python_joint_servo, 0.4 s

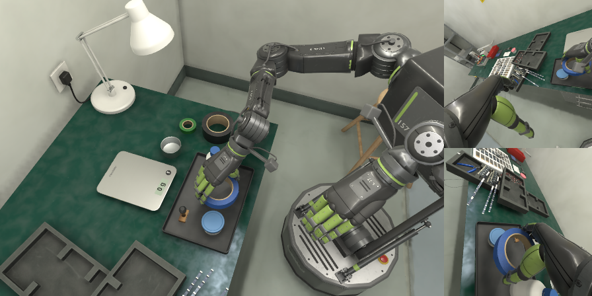R joints 70 41 -71 96 49 -70 47, 579 -166 130, 0 0 -100, 99 14 0, 96, tips 15 -10 123, 22 111 121, 5 109 125, -12 105 122, -28 102 104. L joints 115 33 -84 111 -100 93 -103, 458 79 360, 0 0 -100, -100 0 0, 96, tips 15 12 123, 21 -106 124, 4 -106 125, -13 -107 122, -28 -104 102. Torso joints 368. Camera 780 202 955, -27 -49 -83, -90 44 3
right.servo_j([1.224, 0.710, -1.243, 1.674, 0.859, -1.228, 0.819])
right.gripper.move(0.096)
right.move_thumb(0.015, -0.010, 0.123)
right.move_index(0.022, 0.111, 0.121)
right.move_middle(0.005, 0.109, 0.125)
right.move_ring(-0.012, 0.105, 0.122)
right.move_little(-0.028, 0.102, 0.104)
left.servo_j([2.007, 0.573, -1.463, 1.931, -1.739, 1.627, -1.799])
left.gripper.move(0.096)
left.move_thumb(0.015, 0.012, 0.123)
left.move_index(0.021, -0.106, 0.124)
left.move_middle(0.004, -0.106, 0.125)
left.move_ring(-0.013, -0.107, 0.122)
left.move_little(-0.028, -0.104, 0.102)
torso.move(0.368)

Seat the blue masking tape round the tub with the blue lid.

right.servo_j([1.189, 0.620, -1.304, 1.571, 0.729, -1.214, 0.990])
right.gripper.move(0.090)
right.move_thumb(0.012, 0.014, 0.125)
right.move_index(0.021, 0.089, 0.126)
right.move_middle(0.005, 0.090, 0.127)
right.move_ring(-0.011, 0.097, 0.124)
right.move_little(-0.027, 0.102, 0.104)
left.servo_j([2.012, 0.572, -1.460, 1.926, -1.733, 1.630, -1.802])
torso.move(0.365)
